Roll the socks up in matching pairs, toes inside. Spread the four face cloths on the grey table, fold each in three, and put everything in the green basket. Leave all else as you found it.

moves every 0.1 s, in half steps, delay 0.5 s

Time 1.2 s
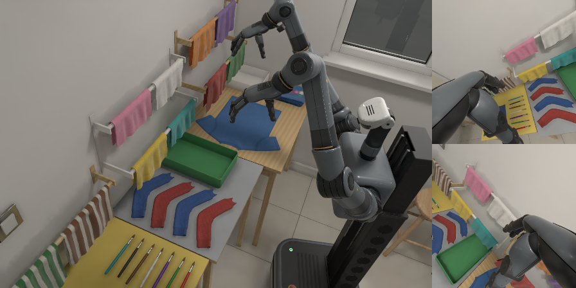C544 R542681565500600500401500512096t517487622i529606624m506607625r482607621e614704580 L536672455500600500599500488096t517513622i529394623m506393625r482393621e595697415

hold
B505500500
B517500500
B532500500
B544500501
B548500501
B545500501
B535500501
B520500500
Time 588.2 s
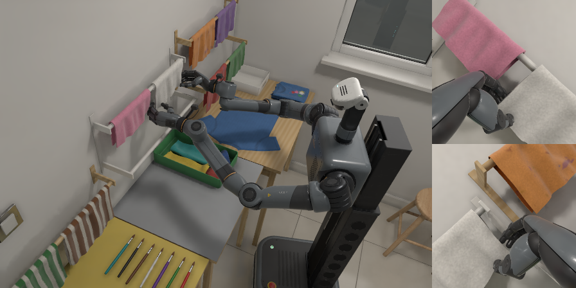C544 R473738597405509470469490594020t517532622i525567624m506571624r485569621e604777604 L451741552460509591591510539024t517472623i525432624m506431625r486434621e549767454

Rt502513495i499487496m500495499r500496500 L503500501i499512496m500506499r500503500
Rt502514494i499485495m500495499r500496500 Lt502483492i499513495m500507498r500503500
R501500497m500494499r500496500 L500500500t502482492i499514495m500508498r500503500
Rt502515493i499484495 Li499515495r500503500
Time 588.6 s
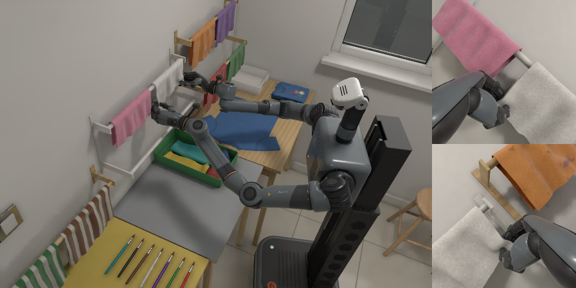C544 R473739595405509470469490594000t518547617i525561623m506561622r486564621e604777604 L452741553460509591591510539000t518455618i525440622m506439622r486438621e549767455

Ri499483494m500494498r500497500 Lt502482491m500509497
Rt502516492m500493498 Lt502481490i499517494m500510496r500502500
Rt502517492i499482494r500498500 Lt502480490r500502500
hold
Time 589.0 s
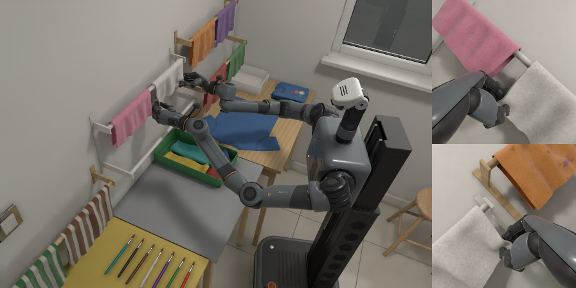C544 R473738594405509469469490594000t518548618i525561623m506559623r486559621e604777604 L453741554460509591591510539000t519455619i525440623m506439624r486441621e549767455

Ri499482493m500493497r500498500
Rt503519490i498481492m500492497r500498500 Li499517493m500510496r500501500
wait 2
Rr500499500 L502500499
hold
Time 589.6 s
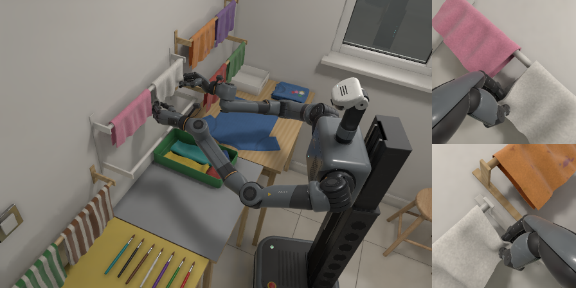C544 R473738594405509469469490594000t518547619i525560625m506558623r487556621e604777604 L453741554460509591591510539000t518455620i525440624m506440624r487444621e549767456

Rt503520490
hold
Ri498480492
hold
R508496498498500497500m500492497 L506492494498500497500
R518492494494500490500r500499500 L521484488495500487500
R525488490492500482500 L533478485492500482500
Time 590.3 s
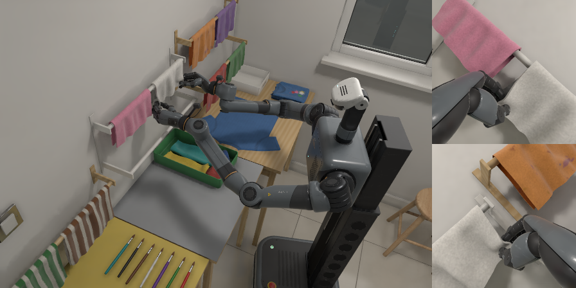C544 R473738594405509469469490594000t518548619i525560625m506557624r487554621e604777604 L453741554460509591591510539000t518456620i525440624m506440624r487445621e549767455

R530482487491500480500m500492496 L537474483491500480500
R531478486491500480500t503521489 L534472483491500480500t502479490e486476471
R530478487492500479500e506460522 L534468483489500481500e486472476
R531474486493500481500e504458519 L537466483490500483500i499518493e487472482
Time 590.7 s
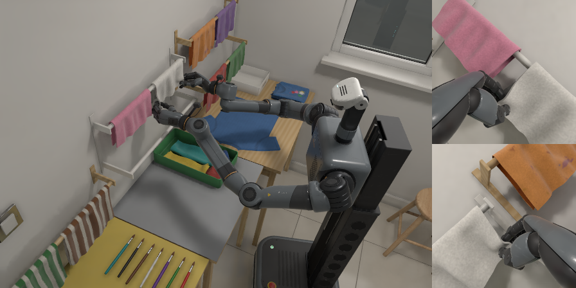C544 R475738594406513469468495595000t518547620i525560625m506557624r487554621e605775605 L456740552460514591592505539000t518455620i525440624m506440624r487445621e548767453

R535466484492500482500 L538458482492502482500m500510496r500501500
R537456481493500483500 L539452480493502483500t502479489
R541448479494500482500 L541446479491500484500
R541440479494500482500 L538442478490500483500r500501500
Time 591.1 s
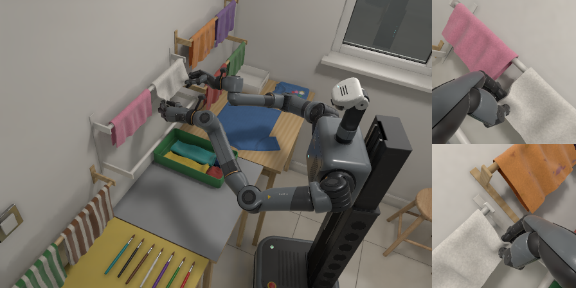C544 R481734591408524468468505595000t518547620i525560625m506557624r487553621e606768610 L462735548462524589592495540000t518455620i525440624m506441624r487445621e545762447

R540438477493498483500e482452506 L538440478493500483500
R540438477493498483500e481448504 L538442478493500483500
R540438477493500483500 L538444478491500484500i498519493
R540440477493500483500 L539444475491502484500
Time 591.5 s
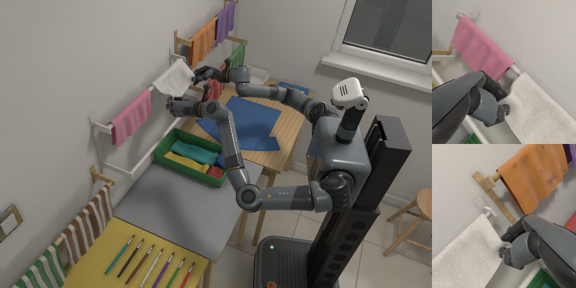C544 R490726587412534467470514594000t518547620i525560625m506557624r487553621e605760612 L471725544467534588591486540000t518455620i525440624m506441624r487446621e543756444

R539444475493500483500 L540444472493502483500t503478489m500510496e496452500
R539444471493500483500i498480492 L539444471494500485500
R538442466494500485500 L538442466492500486500t503477488m500510495r500501500
R537444465494500485500e511412503 L537446465492500486500i498519492m500510495
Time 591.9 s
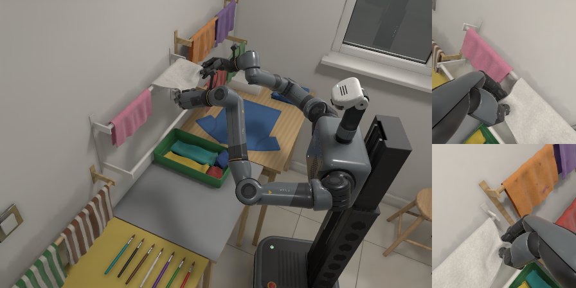C544 R499713582417542464471523593000t518547620i525560625m506557624r487553621e601749613 L480712539471543586588477541000t518455620i525440624m506441624r487447621e541747445

R535450464494498485500m500492496r500499500e529402506 L535450464494500485500
R531458470494500485500e511426496 L528458465494500485500e504456495
R521470469494500485500e495446487 L519470468491502484500e503454482
R507486468495500487500e493460488 L506488466493500488500e503464468
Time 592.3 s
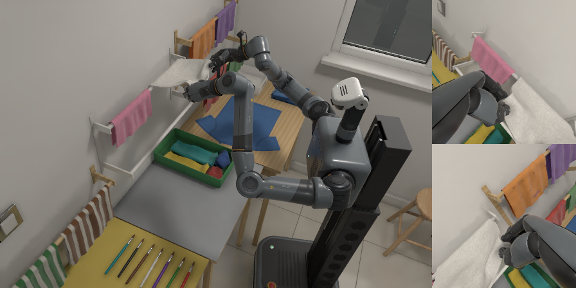C544 R508701576422550462475531592000t518547620i525560625m506557624r487553621e594739610 L489700533477550583585469542000t518455621i525441625m506442625r487447621e541737446

R496504465e498474492 L497506463496500493500e499486459
R492520458498498497500e502480496 L491522457498500497500e500500444
R490534450498498497500e505480497 L488536451498500497500e502506427
R486544444498500497500e501482495 L486544444498500497500e506510418
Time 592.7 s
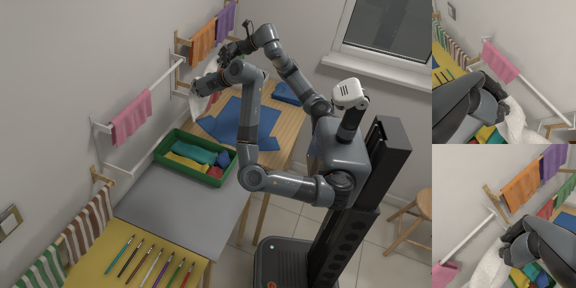C544 R515692568429557459479538590000t518547620i525559625m506557624r487552621e596722610 L496691525483557581582462544000t518455620i525441625m506442625r487447621e541727444

R481552439e486494492 L481554439500502496500e508526426
R479560440498500497500e472508488 L478562439500502496500e508542438
R478566441 L478564441498500497500
R480564445498500497500 L478564446498500497500
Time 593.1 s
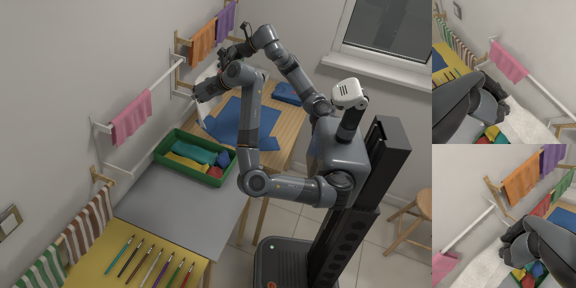C544 R513696559431559458480541589000t518547620i525559625m506557624r487552621e596716608 L494696516485559579580460545000t518455620i525441625m506442625r487447621e541726432

R482560448498500497500 L481560451498500497500
R482556453 L483558454
R482556457 L482556457
R481556463 L481554463
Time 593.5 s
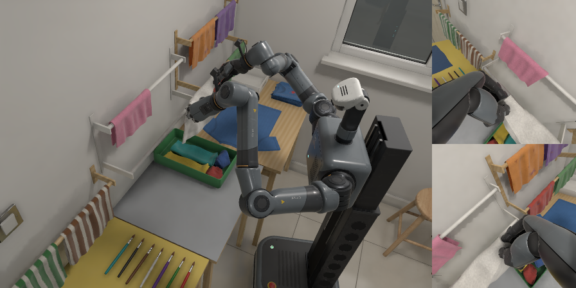C544 R508711544433561457481542589000t518547620i525559625m506557624r487552621e591717606 L489711501487560579579458545000t518455620i525441625m506442625r487447621e543734417

R480554465501500502500 L479554464
R480554465 L478556466501500502500
R478556466501500502500 L479556468
R477558469 L477558469501500502500
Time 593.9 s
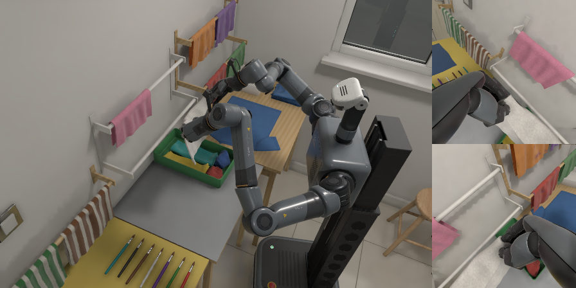C544 R505722535434561457482543588000t518547620i525559625m506557624r487552621e583722602 L486722492488561579578457545000t518455620i525441625m506442625r487447621e547744408

R477558469499500503500e472548479 L476558470e520540484
R477558472e470562476 L475558473501500502500e520538486
R473560474501500502500e474558476 L473560474e520530484
R473560477e479548475 L473560477499498503500
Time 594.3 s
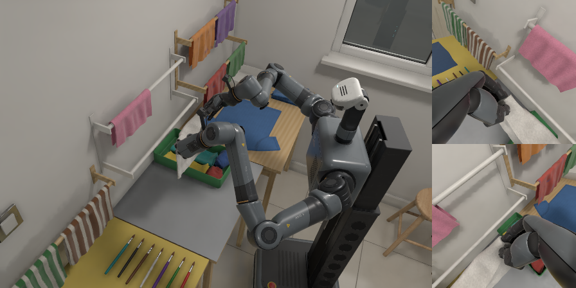C544 R500734527433561457482542589000t518547620i525559625m506557624r487552621e577727598 L481735484488560579578457545000t518455620i525441625m506442625r487447621e551752401

R474562476501500502500e485550479 L473562477
R475560480e486550476 L472560479501500502500
R471560482500500504500e490542478 L474562483
R469564483e493540481 L472566484501500502500
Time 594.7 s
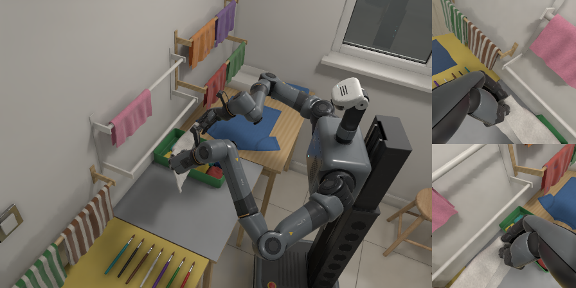C544 R493749520432560457481542589000t518547620i525559625m506557624r487552621e571738593 L474750477487560579579458545000t518455620i525441625m506442625r487447621e556759397

R471564487 L469562486
R479550491501500502500 L476550491
R491520496 L491522496
hold
